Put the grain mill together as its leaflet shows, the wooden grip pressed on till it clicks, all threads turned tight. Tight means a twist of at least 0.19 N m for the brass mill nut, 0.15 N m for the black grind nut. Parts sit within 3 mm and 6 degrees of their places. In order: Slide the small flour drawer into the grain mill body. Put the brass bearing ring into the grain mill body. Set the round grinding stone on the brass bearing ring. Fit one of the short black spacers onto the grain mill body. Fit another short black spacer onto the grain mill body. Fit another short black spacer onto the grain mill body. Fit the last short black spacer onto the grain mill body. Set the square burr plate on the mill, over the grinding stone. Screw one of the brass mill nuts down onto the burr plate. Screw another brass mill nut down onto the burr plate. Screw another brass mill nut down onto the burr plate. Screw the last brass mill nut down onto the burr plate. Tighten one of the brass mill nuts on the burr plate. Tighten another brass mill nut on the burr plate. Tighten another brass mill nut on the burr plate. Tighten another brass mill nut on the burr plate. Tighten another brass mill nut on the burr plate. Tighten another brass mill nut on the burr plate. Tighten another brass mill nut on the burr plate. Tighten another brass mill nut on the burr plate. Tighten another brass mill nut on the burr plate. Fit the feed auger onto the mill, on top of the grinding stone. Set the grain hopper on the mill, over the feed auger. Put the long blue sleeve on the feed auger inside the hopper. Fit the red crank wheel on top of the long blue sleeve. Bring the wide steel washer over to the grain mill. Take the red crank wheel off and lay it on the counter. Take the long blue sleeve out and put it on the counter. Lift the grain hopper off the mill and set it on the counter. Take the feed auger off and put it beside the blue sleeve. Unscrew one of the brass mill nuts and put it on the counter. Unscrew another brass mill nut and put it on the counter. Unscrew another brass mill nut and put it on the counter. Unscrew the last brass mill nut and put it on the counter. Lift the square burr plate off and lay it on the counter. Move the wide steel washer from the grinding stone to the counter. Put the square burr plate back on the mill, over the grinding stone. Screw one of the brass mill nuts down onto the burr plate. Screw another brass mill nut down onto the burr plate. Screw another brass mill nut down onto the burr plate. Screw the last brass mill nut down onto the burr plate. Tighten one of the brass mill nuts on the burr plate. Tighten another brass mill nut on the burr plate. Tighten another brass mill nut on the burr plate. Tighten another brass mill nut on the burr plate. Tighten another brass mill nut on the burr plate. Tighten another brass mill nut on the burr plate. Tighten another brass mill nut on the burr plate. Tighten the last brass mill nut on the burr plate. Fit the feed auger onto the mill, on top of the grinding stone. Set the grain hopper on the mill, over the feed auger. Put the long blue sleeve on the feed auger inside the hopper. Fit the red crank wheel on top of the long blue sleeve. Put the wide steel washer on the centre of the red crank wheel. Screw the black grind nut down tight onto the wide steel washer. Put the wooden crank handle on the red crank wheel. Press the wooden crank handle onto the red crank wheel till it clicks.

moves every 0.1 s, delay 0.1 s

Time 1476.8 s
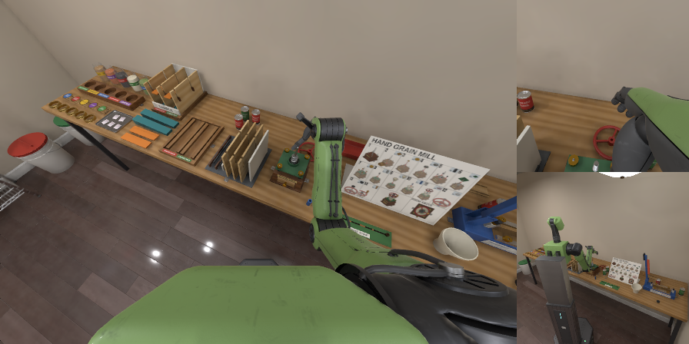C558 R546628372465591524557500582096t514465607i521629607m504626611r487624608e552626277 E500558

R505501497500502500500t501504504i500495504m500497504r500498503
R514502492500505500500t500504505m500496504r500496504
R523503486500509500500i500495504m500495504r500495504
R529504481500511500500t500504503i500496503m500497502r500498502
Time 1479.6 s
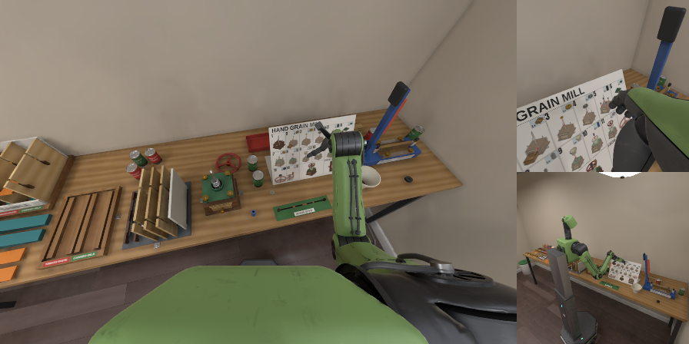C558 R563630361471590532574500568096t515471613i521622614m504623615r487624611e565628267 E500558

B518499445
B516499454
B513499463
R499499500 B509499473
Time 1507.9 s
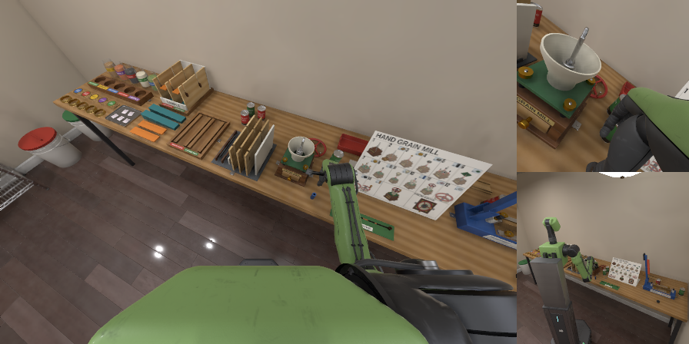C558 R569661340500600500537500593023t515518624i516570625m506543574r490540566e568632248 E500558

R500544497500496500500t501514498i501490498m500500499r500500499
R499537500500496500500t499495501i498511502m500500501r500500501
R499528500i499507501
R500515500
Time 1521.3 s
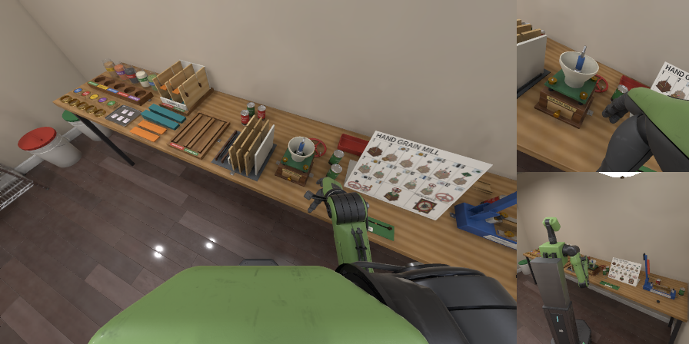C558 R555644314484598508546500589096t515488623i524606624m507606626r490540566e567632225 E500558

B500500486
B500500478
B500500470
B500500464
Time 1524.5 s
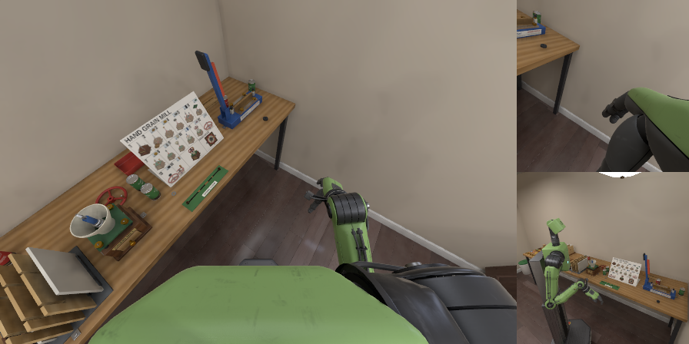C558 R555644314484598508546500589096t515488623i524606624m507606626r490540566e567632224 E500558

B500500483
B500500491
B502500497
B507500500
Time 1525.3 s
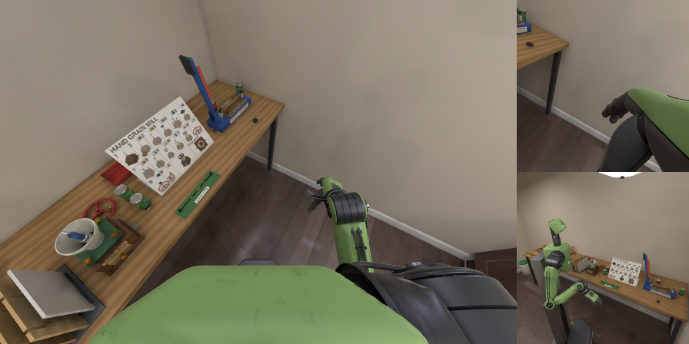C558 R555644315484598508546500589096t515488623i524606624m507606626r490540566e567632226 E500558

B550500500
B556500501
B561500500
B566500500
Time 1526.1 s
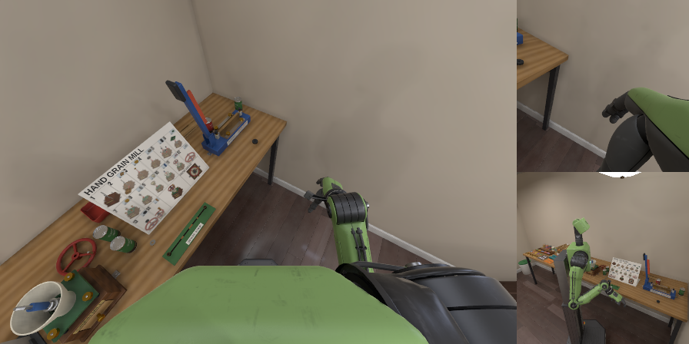C558 R555644314484598508546500589096t515488623i524606624m507606626r490540566e567632225 E500558

B570500500
B567500500
B563500501
B558500500
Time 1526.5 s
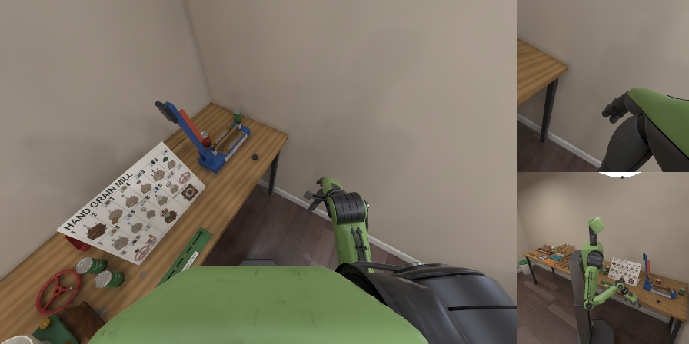C558 R555644314484598508546500589096t515488623i524606624m507606626r490540566e567632225 E500558

B552500500
B544500500
B536500501
B528500500
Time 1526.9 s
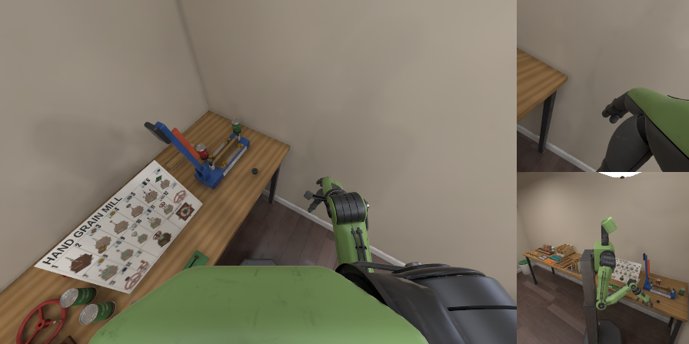C558 R555644314484598508546501589096t515488623i524606624m507606626r490540566e567632224 E500558

B519500500
B510500500
B503500502
B500500505
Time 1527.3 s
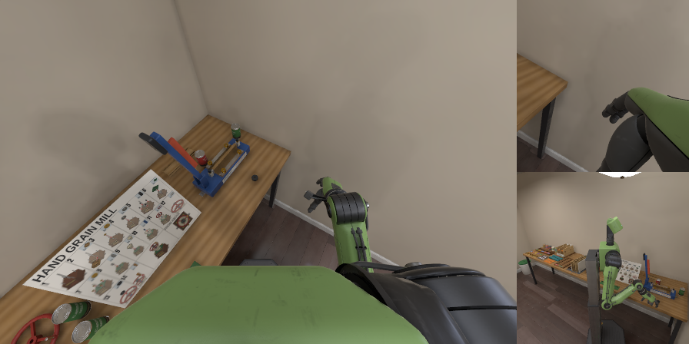C558 R555644314484598508546501589096t515488623i524606624m507606626r490540566e567632224 E500558

B499500510
B500500516
B500500522
R499500502 B500500527
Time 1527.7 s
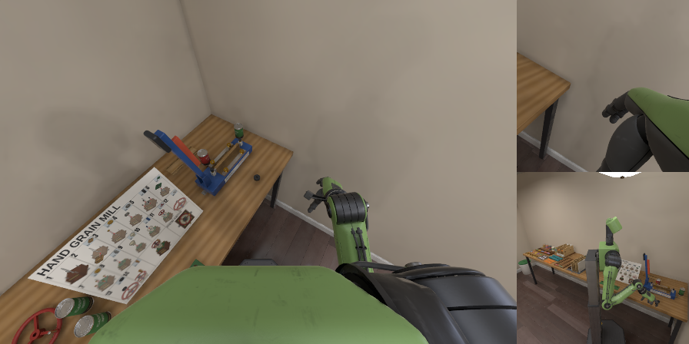C558 R555644314484598508546500589096t515488623i524606624m507606626r490540566e567632225 E500558

B500500532
B500500536
B500500541
B500500546
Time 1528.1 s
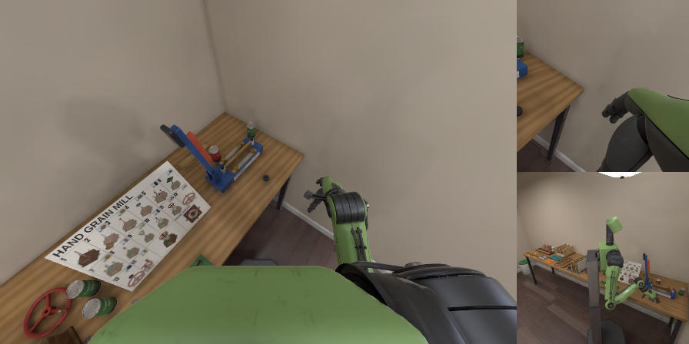C558 R555644314484598508546500589096t515488623i524606624m507606626r490540566e566632225 E500558

B500500551
B500500555
R499500500 B500500559
B500500563
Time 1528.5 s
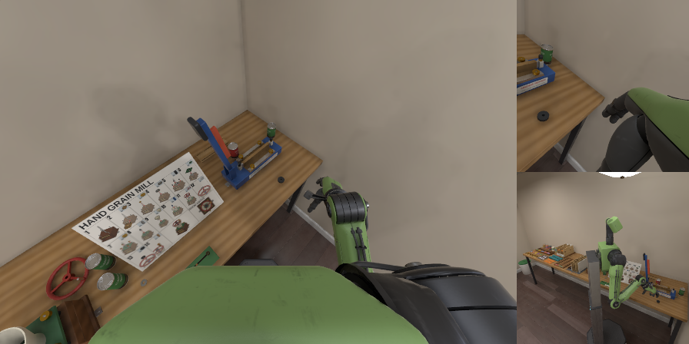C558 R555644314484598508546500589096t515488623i524606624m507606626r490540566e566632225 E500558

B500500567
B500500570
B500500574
B500500576
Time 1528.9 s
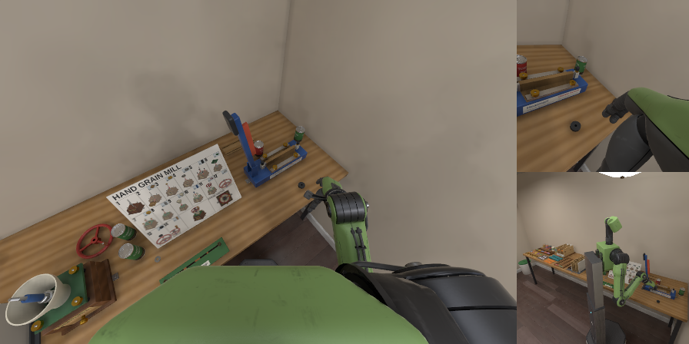C558 R555644314484598508546500589096t515488623i524606624m507606626r490540566e566632225 E500558

R499500500 B500500579
B500500581
R499500500500499500500 B500500584
B500500586
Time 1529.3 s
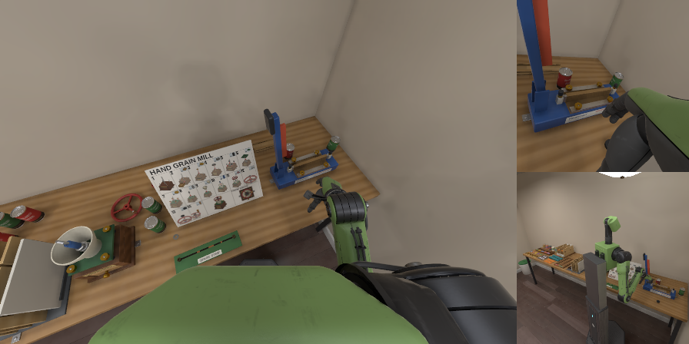C558 R555644314484598508546500589096t515488623i524606624m507606626r490540566e566632227 E500558

R499500500500500500500 B500500587
B500500588
B500500589
B500500590
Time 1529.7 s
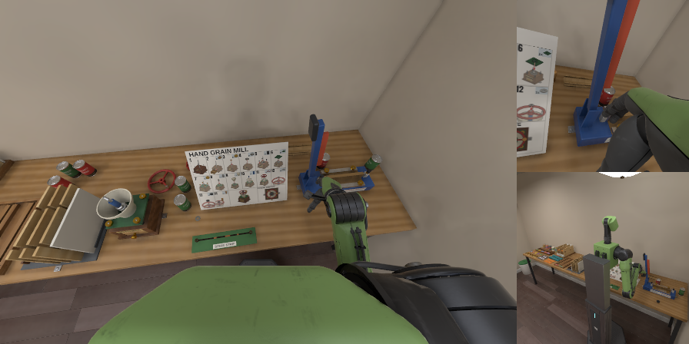C558 R554644314484598508545501589096t515488623i524606624m507606626r490540566e566632225 E500558

B500500590
B500500590
B500500589
B500500589
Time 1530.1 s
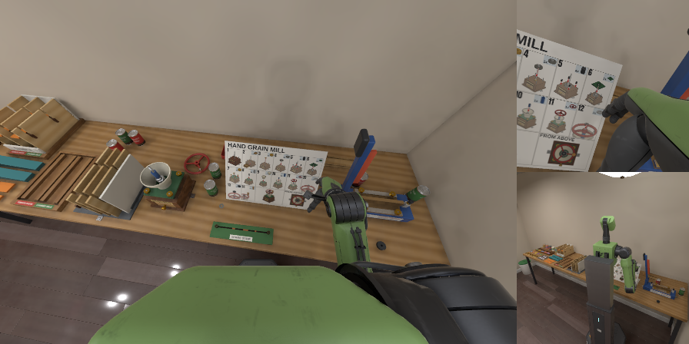C558 R554644314484598508545501589096t515488623i524606624m507606626r490540566e566632227 E500558

B500500588
B500500586
B500500585
B500500583
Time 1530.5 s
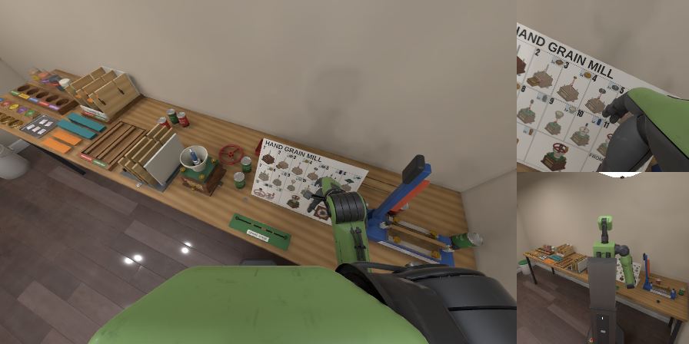C558 R554644314484598508545501589096t515488623i524606624m507606626r490540566e566632225 E500558

B500500580
B500500577
B500500574
B500500572
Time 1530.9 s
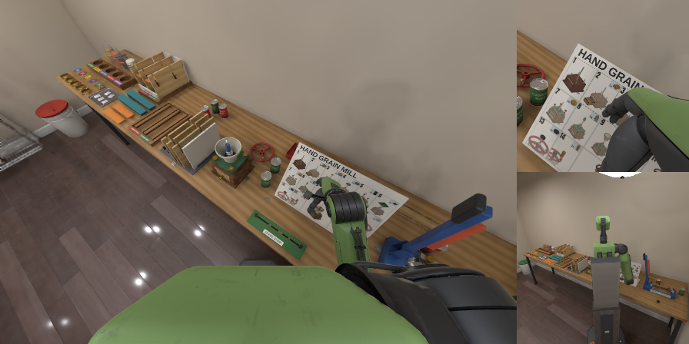C558 R554644314484598508545501589096t515488623i524606624m507606626r490540566e566632227 E500558

B500500568
B500500565
R500500500 B500500560
B500500556
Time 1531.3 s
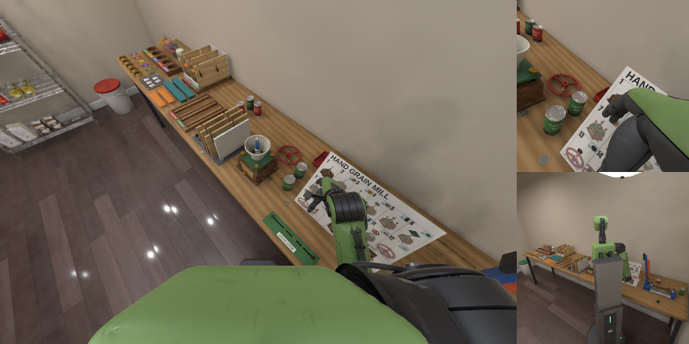C558 R554644314484598508545501589096t515488623i524606624m507606626r490540566e566632225 E500558

B500500552
B500500548
R500499499 B500500543
B500500538
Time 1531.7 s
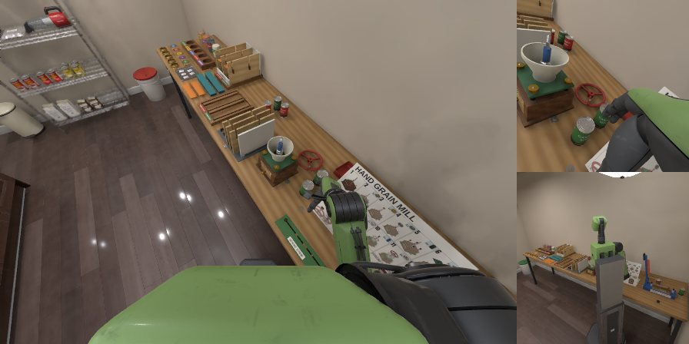C558 R554644314484598508545500589096t515488623i524606624m507606626r490540566e566632226 E500558

B500500533
B500500528
R501500500 B500500523
B500500518
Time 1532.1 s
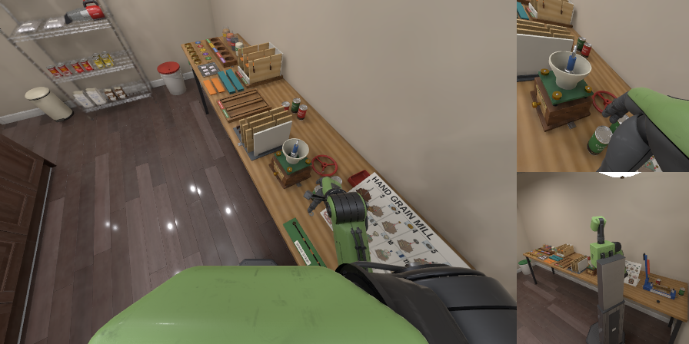C558 R555644314484598508545500589096t515488623i524606624m507606626r490540566e566632225 E500558

B500500513
B500500507
hold
hold
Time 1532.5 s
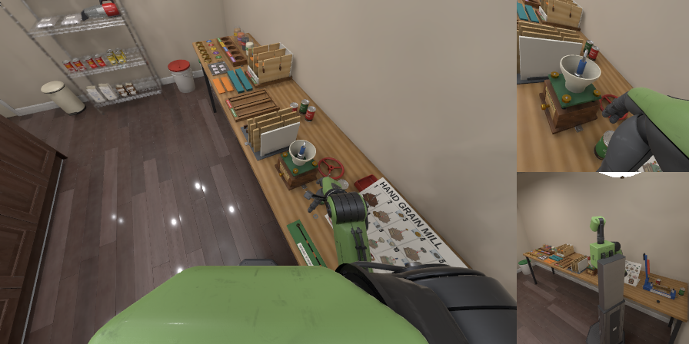C558 R555644314484598508546500589096t515488623i524606624m507606626r490540566e567632225 E500558

R506508514500500499500
R512518528499500497500
R517524539499500497500
R519526543499500497500
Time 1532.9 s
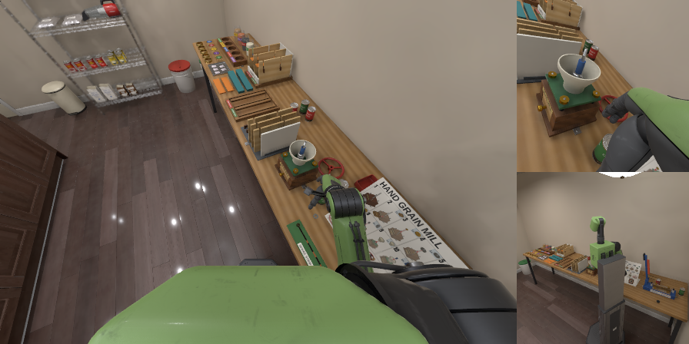C558 R558649322487599507546500589096t515488623i524606624m507606626r490540566e567633232 E500558

R522526544499501496500
R524526543499501496500
R526525542499501496500
R527525541499501496500
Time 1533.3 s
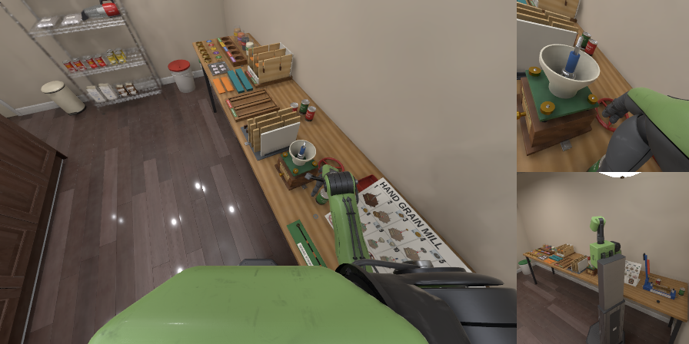C558 R567660340492600505546500589096t515488623i524606624m507606626r490540566e569632247 E500558

R529524541499501496500
R531524540499501497500
R533523539499502497500
R535522537499502497500
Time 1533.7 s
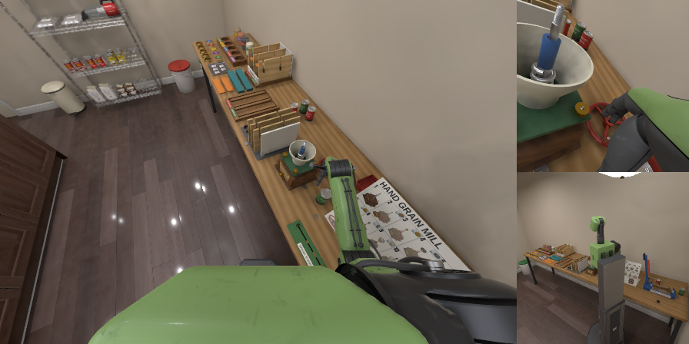C558 R577670355496600503547500588096t515488623i524606624m507606626r490540566e570630258 E500558

R536520535499502497500
R537518531499502497500
R533515525499502498500
R526511517499501498500
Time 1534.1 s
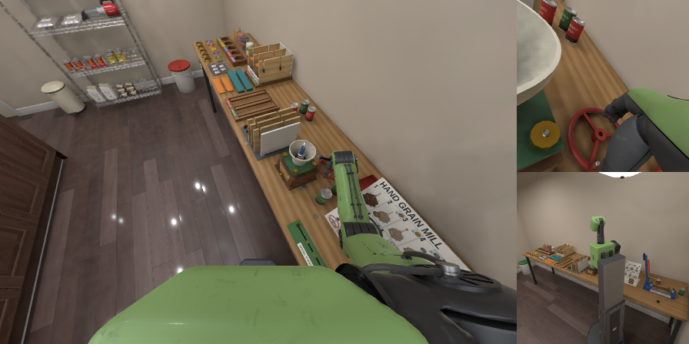C558 R591679370499600500550500587096t515488623i524606624m507606626r490540566e572623275 E500558

R515505509
hold
R502499499
hold
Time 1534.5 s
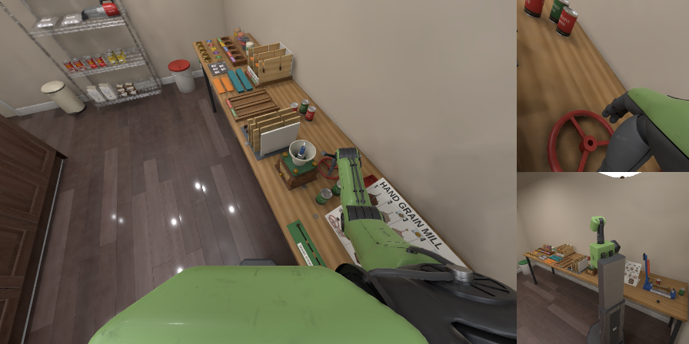C558 R598682374501600499551500586096t515488623i524606624m507606626r490540566e572618282 E500558

hold
hold
hold
R499500500
hold
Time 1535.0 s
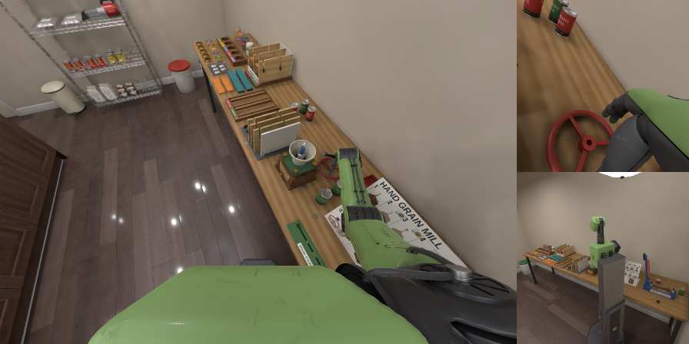C558 R598682374501600499551500586096t515488623i524606624m507606626r490540566e573618282 E500558

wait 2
R500512500499498499500
R500523500499495498500
R500529499499495499500
R500529500500496499500
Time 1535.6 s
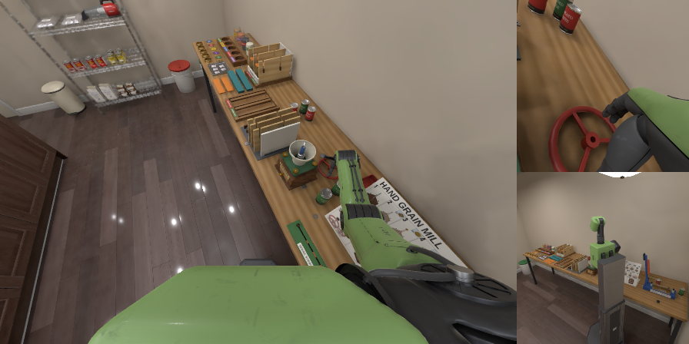C558 R598686374502600498548500588096t515488623i524606624m507606626r490540566e572617284 E500558

R500524500
R501517499500498500500
R501508499
R500503500
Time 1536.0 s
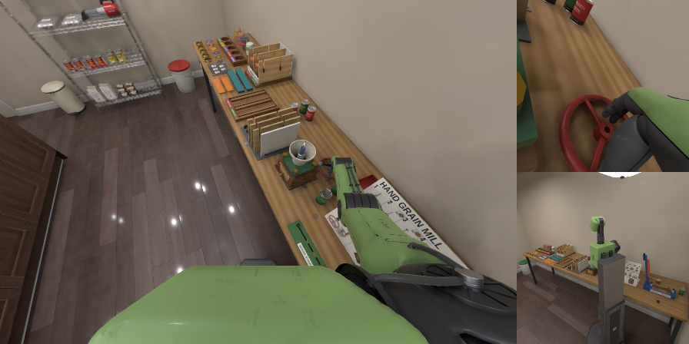C558 R598697374503600498544500590096t515488623i524606624m507606626r490540566e570613290 E500558

R500500500
hold
hold
Rt500504501i500492501m500496499
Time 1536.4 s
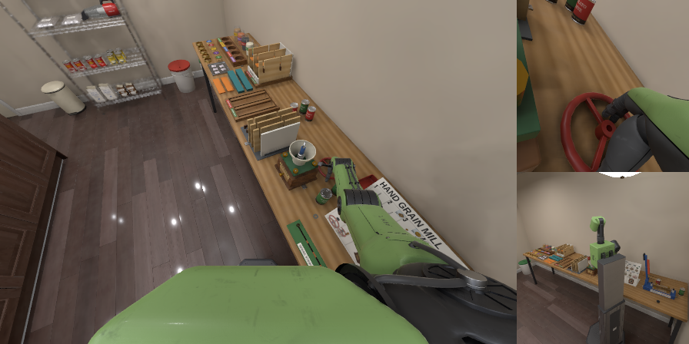C558 R598697374503600498544500590096t515488623i524606624m507606626r490540566e570612292 E500558

Ri500491501
Rt499507501i500492501m500495500
Rt499507500i500494500m500494500
Ri500494500m500494500
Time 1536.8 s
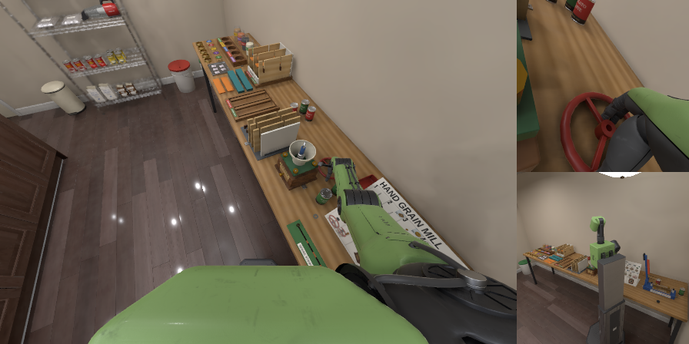C558 R598697374503600498544500590090t515494624i524596625m506601625r490540566e570612292 E500558

Rt500505500i500495500m500494500
Rt500501500i500501500m500494500
Ri500501500m500494500
Rm500499500
Rt500515501i500493500m500495500r500500499
